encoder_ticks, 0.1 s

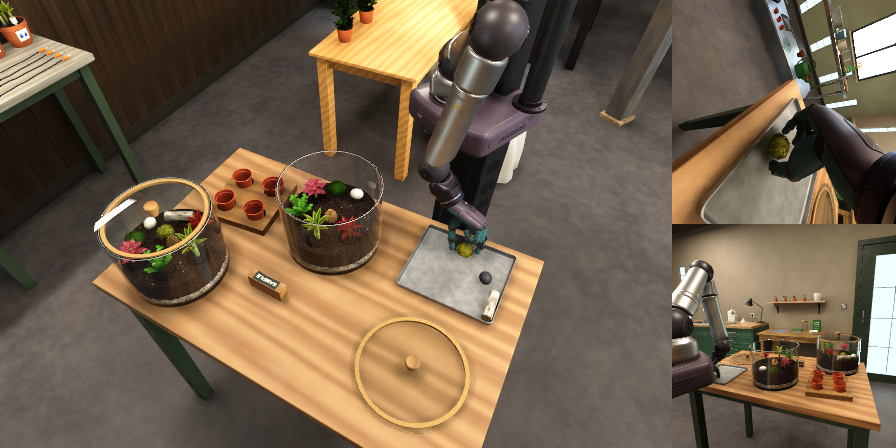R joints -49 53 -15 129 -64 -55 -32, 270 289 21, 32 27 -91, -64 77 0, 31, tips 15 15 125, 15 78 126, 6 43 74, -10 40 66, -21 39 60. Torso joints 785. Base. Camera 924 678 930, -36 -55 -75, -81 59 -4
1488,2656,1879,3511,1314,1425,1687,31,15,15,125,15,78,126,6,43,74,-10,40,66,-21,39,60,785,0,0,2048

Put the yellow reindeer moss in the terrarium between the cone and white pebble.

1489,2659,1879,3510,1316,1424,1685,29,15,18,125,15,76,126,6,43,74,-10,40,66,-22,39,60,785,0,0,2048
